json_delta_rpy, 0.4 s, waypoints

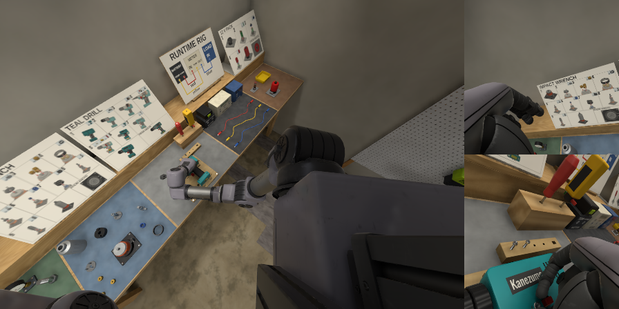R 457 -366 890, -1 -2 -100, 6 -100 2, 3, tips 15 32 108, 22 57 109, 5 44 66, -12 41 58, -27 39 53. L 621 -50 1498, 0 0 -100, -100 0 0, 96, tips 15 12 123, 26 -105 124, 5 -106 125, -16 -106 122, -40 -102 103. Base. Head -83 62. Camera 168 -63 1723, 6 -46 -89, -99 -12 0

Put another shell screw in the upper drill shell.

{"right": {"position": {"x": 0.0, "y": 0.1, "z": 0.0}, "grip": 0.09, "thumb": {"thumb_x": 0.1, "thumb_y": -2.4, "thumb_z": -0.1}, "index": {"index_x": 0.7, "index_y": 6.1, "index_z": 0.0}, "middle": {"middle_x": 0.0, "middle_y": -0.3, "middle_z": 7.1}, "ring": {"ring_x": 0.1, "ring_y": -1.3, "ring_z": 7.2}, "little": {"little_x": 0.0, "little_y": -1.0, "little_z": 5.1}}}
